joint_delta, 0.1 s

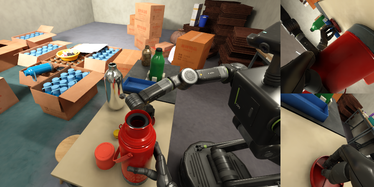R joints 107 -14 -123 23 -70 115 -20, 606 -67 24, 0 -1 -100, -61 -79 1, 0, tips 16 38 124, 21 53 126, 4 52 125, -12 50 121, -27 49 109. L joints 104 67 -107 93 24 37 -31, 638 242 143, 93 -38 0, 38 93 0, 96, tips 0 3 123, 21 -128 110, 4 -127 114, -13 -126 110, -29 -120 90. Torso joints 124. Camera 638 487 634, 0 -79 -62, -100 -3 4

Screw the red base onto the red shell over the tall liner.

R541544563602461501511500t505546470i496469483m501489494r500495498l500501500 L518506506527501461512500t498466502i500510506m500506503r500506503l501503503
